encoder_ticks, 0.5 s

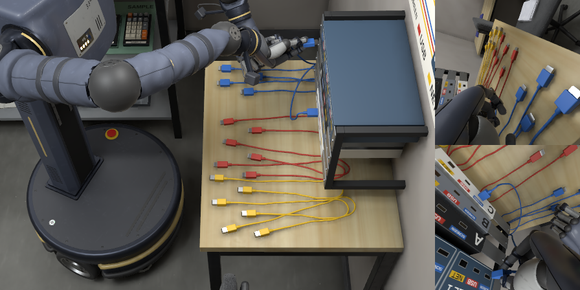R joints 115 6 -116 93 67 -23 -107, 591 177 239, 69 72 -1, -14 13 -98, 0, tips 10 36 124, 17 53 126, 6 45 63, -10 42 56, -22 41 51. L joints 71 75 -92 130 46 -37 -7, 465 227 44, 47 18 -87, -36 93 0, 19, tips 17 -23 107, 17 -71 108, 6 -43 74, -10 -41 66, -21 -39 60. Torso joints 646. Camera 886 -827 1394, -26 49 -84, 90 43 -3
3357,2119,723,3111,2806,1782,835,0,10,36,124,17,53,126,6,45,63,-10,42,56,-22,41,51,2856,2899,1003,3531,2575,1627,1972,19,17,-23,107,17,-71,108,6,-43,74,-10,-41,66,-21,-39,60,646

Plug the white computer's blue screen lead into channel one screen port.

3315,2146,756,3075,2963,1845,766,0,19,70,107,23,19,106,6,45,63,-10,42,56,-21,41,51,2854,2899,1003,3530,2574,1628,1972,19,17,-23,106,17,-71,108,6,-43,75,-10,-41,66,-21,-39,59,646
